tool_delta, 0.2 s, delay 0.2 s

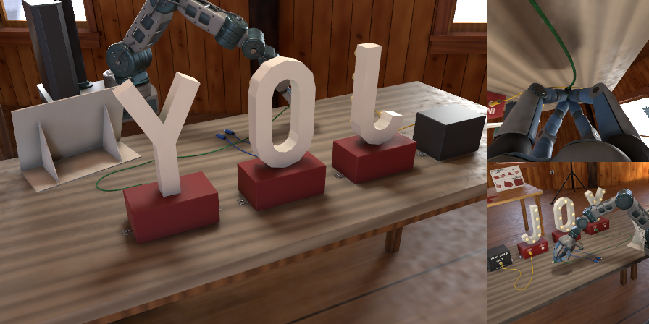R 192 499 1375, 66 72 20, 43 -58 69, 6, tips 0 -15 155, 15 0 155, 0 10 158, -7 0 157. Base. Camera 599, -1 47 88, 100 3 0

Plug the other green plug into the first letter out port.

R498497497500500500494t500510495i484500491m500477486r522500486 B553497436
